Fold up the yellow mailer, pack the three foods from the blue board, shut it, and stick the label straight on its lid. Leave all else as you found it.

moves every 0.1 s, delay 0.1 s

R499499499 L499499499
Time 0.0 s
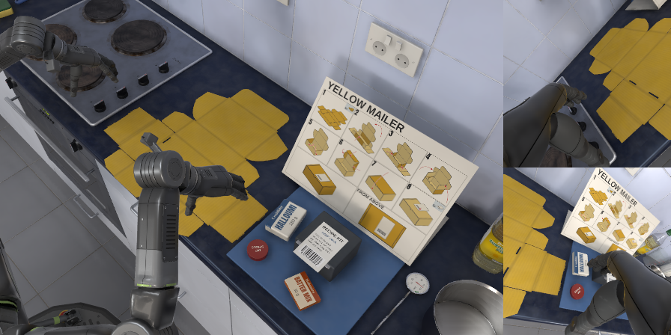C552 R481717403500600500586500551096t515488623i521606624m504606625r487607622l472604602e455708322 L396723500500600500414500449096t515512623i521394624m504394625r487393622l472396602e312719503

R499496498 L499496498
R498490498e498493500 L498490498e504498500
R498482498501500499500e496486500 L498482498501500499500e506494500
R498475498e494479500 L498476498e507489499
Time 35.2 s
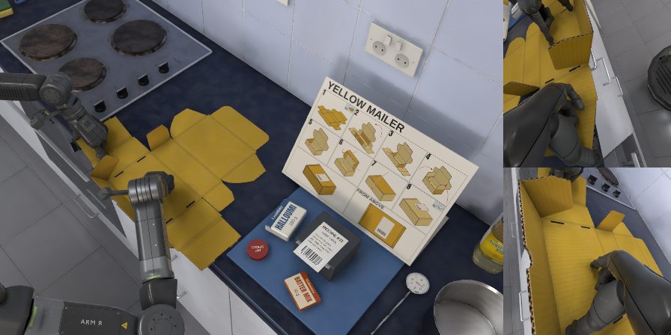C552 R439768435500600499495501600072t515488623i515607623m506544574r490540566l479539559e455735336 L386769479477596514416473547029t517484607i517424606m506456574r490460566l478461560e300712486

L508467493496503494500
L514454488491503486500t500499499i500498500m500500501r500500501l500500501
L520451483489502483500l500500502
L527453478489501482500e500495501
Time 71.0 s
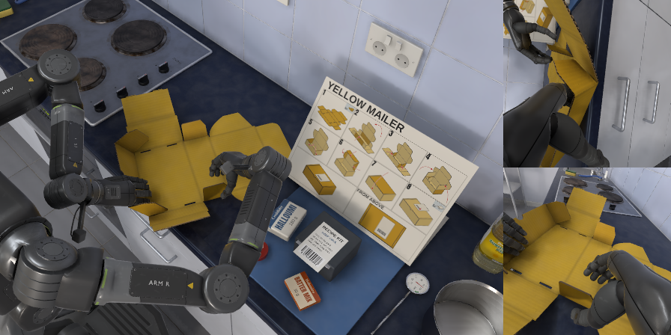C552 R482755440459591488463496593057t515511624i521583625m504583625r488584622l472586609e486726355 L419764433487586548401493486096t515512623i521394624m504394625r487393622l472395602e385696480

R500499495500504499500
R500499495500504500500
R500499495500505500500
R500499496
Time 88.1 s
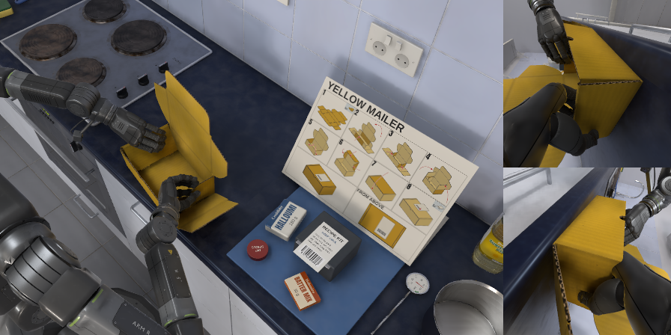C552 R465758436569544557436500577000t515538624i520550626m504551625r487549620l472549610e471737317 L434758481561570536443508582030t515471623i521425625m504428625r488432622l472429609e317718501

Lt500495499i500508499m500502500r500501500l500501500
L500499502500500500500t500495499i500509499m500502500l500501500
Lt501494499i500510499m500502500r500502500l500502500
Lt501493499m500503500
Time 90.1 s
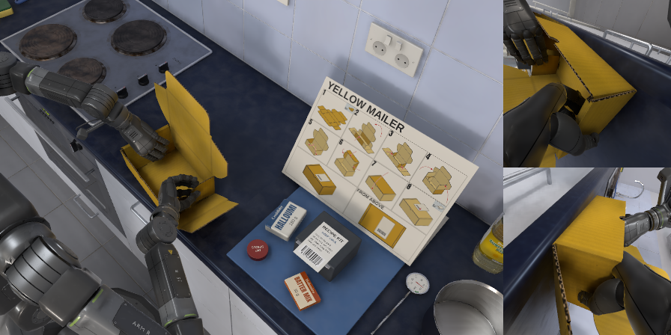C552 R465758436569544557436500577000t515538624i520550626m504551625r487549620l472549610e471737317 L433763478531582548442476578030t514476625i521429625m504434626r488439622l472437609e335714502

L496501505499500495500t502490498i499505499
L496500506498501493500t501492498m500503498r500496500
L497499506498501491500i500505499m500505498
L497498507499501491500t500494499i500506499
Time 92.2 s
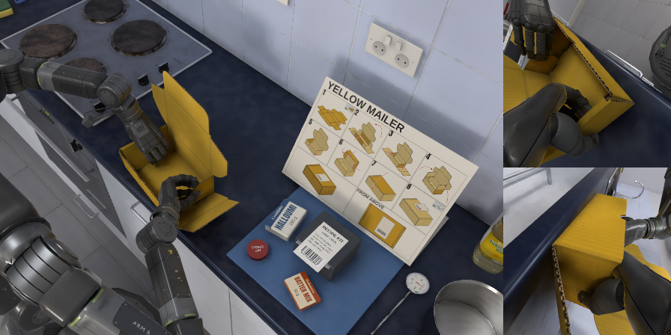C552 R465758436569544558436500577000t515538624i520550625m504551625r487549620l472549610e472738317 L430765475504596527442480579035t514477624i522426626m504429626r488432622l473430609e341712502

Ri499483492m501494496 L497502501499499503500t500498500i500501500r500502500l500502500
L497502502t501487497i500504499m500503499
L497502503t502476493i500510497m501506498r500499499
L498502503500500500500t504467488i500518495m501510497r500502499
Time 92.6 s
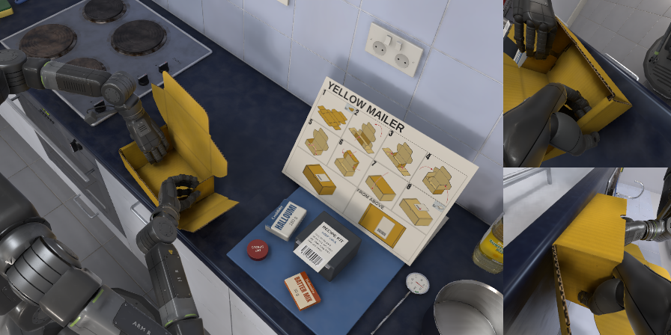C552 R465758436569544558436500577000t515538624i521550626m504551625r487549620l472549610e472738317 L429765475499597525442479579030t515474624i521429625m504430625r488434622l473432609e343712501

L498502502499500499500t504469488i500518495m501510497r500506498
L498501502497500497500i499518495m500511497r501507498l500501500
L498500501495500495500t503473489i499517495m500511497r501506498l500502500
L498500503492500494500i499516495m500509497r501505499l500504500
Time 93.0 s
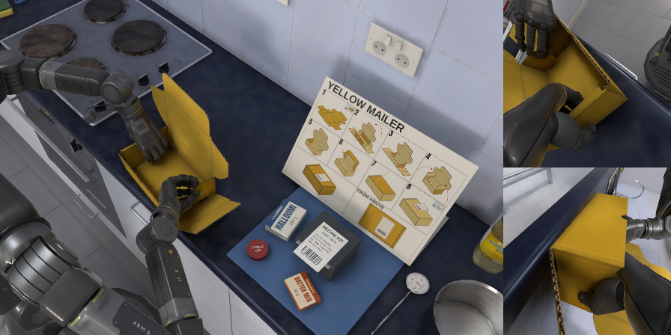C552 R465758436569544557436500577000t515538624i521551626m505551625r487549619l472549610e472738317 L428765476501598522442483579005t516458620i521438623m504438623r488439620l473432609e342713502

L498499504491500493500t502483493i500516495m500507498r500501500l500504500
L497499505491500493500t502482492m500508497l500504500
L496499505491500493500i499517494m500509497r500502499l500503500
L497499504491500493500t502481492r500503499
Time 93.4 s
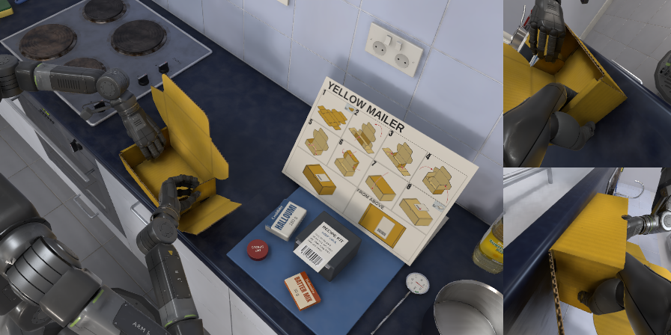C552 R465758436569544558436500577000t515539624i521551626m505551625r487549619l472549610e471738316 L428765476510599511441497581004t516457620i522438624m504439624r488439621l472437609e336716502

L497500503493500495500i499518493m501510496l500502500
hold
Lt502481492i500519493m501512496r500504499l500503499
L500499501
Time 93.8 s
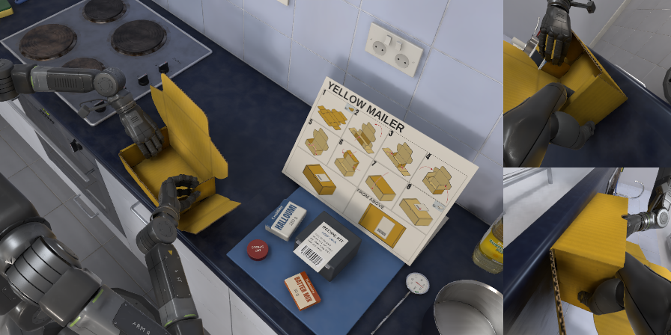C552 R465758436569544558436500577000t515539624i521551626m505551625r487549620l472549610e471738317 L428765477515599503441507581004t516457621i522439625m504439625r488439621l472439609e332719501

hold
L500499501501499499500t501485494i498514495m500508496
L502500499507497496500t500495498i499504498m500503498r500501500l501500500
L505500497513494492500t500499500i500499500m500499500r500499500l500499500
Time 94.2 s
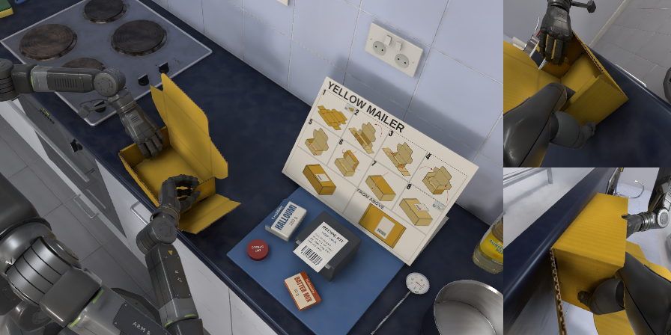C552 R465758436569544558436500577000t515539624i521551626m505551625r487549620l472549610e471738317 L428765477516599504441506580004t516458621i522439625m504440625r488439621l472439609e332719501

L506499497517495489500
L505498498518498489500t500498499e492494502
L504498500518500489500m500501500r500501500l500501500e494495501
Ri498481492m500495498 L504498501518501489500i500501500
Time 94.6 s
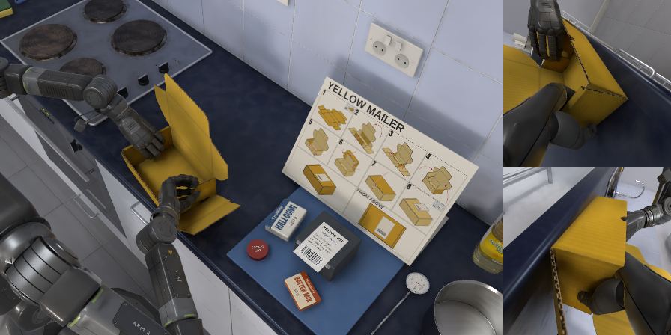C552 R465758436569544557436500577000t515539624i521551626m505551625r488548619l472549610e471738317 L430765477527593526437497578008t516461622i522438625m504438626r488438621l472438609e329718502

L504498501518502490500t500495498
L504498501518502490500t499506502i499502500r500499500
L504500502518503490500t499502501m500502499r500501500l500503500
L503502502517503490500t500491497i498507498m500505498
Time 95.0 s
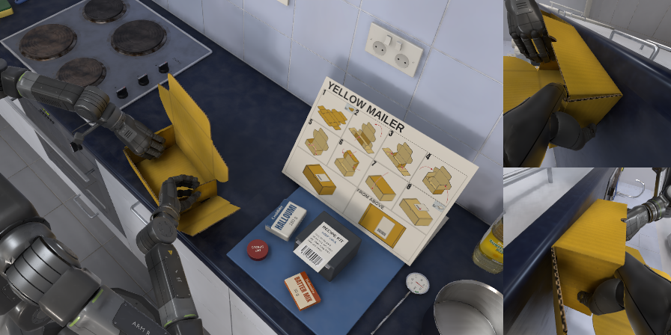C552 R465758436569544557436500577000t516538624i522551626m504550625r488548619l472549610e471738317 L432764478540579546438487577010t516463623i522439625m504439626r488438621l473439609e327718502

L502507502512502494500t502478491i499511496m500507497r500503499
L502511501t502479491r500503499
L502512500t502482493
L502513501501499500500t501487495i499507498m500503499r500501500
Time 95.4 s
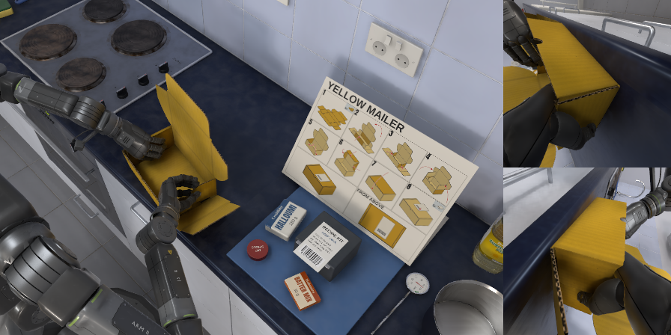C552 R465758436569544557436501577000t516538624i522551626m504550625r488548619l472549610e471738317 L433764479547570554439482577005t516461622i521441625m504441624r488441621l473442609e326721501

L502513501t501495499i500502500m500501500r500499500
Lt501500500i500499500m500499500
L502513501
Lt501498499
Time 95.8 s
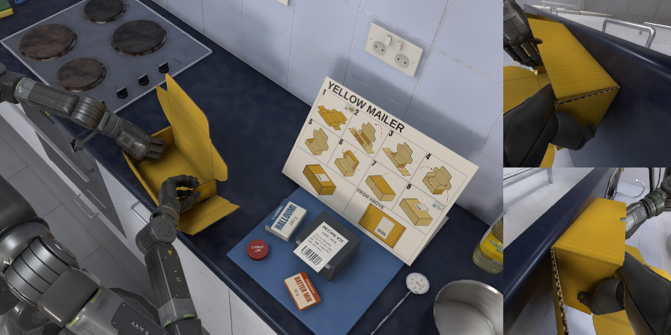C552 R465758436570544557436501577000t516538624i522551626m504550625r488548619l472549610e471738317 L433765479547570553439483578008t515463623i521440625m504441624r488440620l473442609e326721501

L501513502
Li500501500
Lt501496499
hold
